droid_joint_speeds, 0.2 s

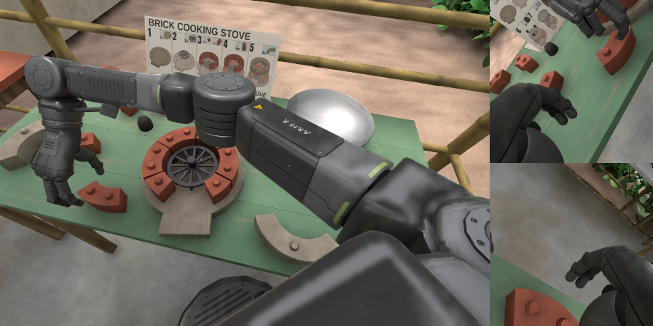R joints 85 -10 -82 42 114 -87 -85, 465 144 898, -1 0 -100, -71 70 0, 64, tips 15 7 125, 23 86 126, 6 86 125, -10 40 66, -22 39 60. L joints 93 63 -88 74 122 -73 -65, 518 372 948, 0 0 -100, -33 94 0, 64, tips 15 -7 124, 23 -86 125, 7 -86 125, -10 -40 66, -21 -39 60. Torso joints 263. Base. Head -29 52. Camera 91 -31 1342, 49 -30 -82, -48 -88 4

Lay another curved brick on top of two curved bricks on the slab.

[-0.05, -0.06, -0.01, -0.09, -0.05, 0.01, -0.07, 0.33, 0.000, 0.000, 0.000, 0.000, 0.000, 0.000, 0.000, 0.000, 0.000, 0.000, 0.000, 0.000, 0.000, 0.000, 0.000, -0.02, 0.02, 0.03, -0.08, 0.01, -0.02, -0.02, 0.33, 0.000, 0.000, 0.000, 0.000, 0.000, 0.000, 0.000, 0.000, 0.000, 0.000, 0.000, 0.000, 0.000, 0.000, 0.000, 0.000, 0.000, 0.000, 0.00, 0.00, 0.00]
